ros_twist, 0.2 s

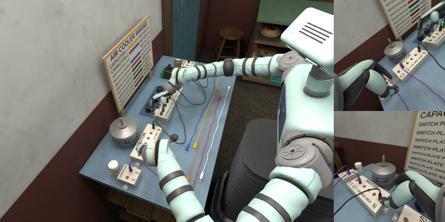R 609 17 876, -18 63 -75, 97 26 -2, 13, tips 12 21 104, 13 57 105, 6 36 62. L 538 257 909, -11 -23 -97, -98 16 7, 12, tips 13 -22 104, 13 -57 105, 5 -36 62. Base. Camera 328 592 1581, 25 -63 -74, -93 -36 -2

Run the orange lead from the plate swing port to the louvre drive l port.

right_twist: {linear: {x: -0.083, y: -0.152, z: 0.101}, angular: {x: -0.64, y: -0.05, z: -0.10}}
right_gripper: {position: 0.012}
right_thumb: {thumb_x: 0.000, thumb_y: 0.000, thumb_z: 0.000}
right_index: {index_x: 0.000, index_y: 0.000, index_z: 0.000}
right_middle: {middle_x: 0.000, middle_y: 0.000, middle_z: 0.000}
left_twist: {linear: {x: -0.095, y: 0.044, z: -0.010}, angular: {x: 0.72, y: -0.04, z: 0.09}}
left_gripper: {position: 0.012}
left_thumb: {thumb_x: 0.000, thumb_y: 0.000, thumb_z: 0.000}
left_index: {index_x: 0.000, index_y: 0.000, index_z: 0.000}
left_middle: {middle_x: 0.000, middle_y: 0.000, middle_z: 0.000}
cmd_vel: {linear: {x: 0.000, y: 0.000}, angular: {z: 0.00}}
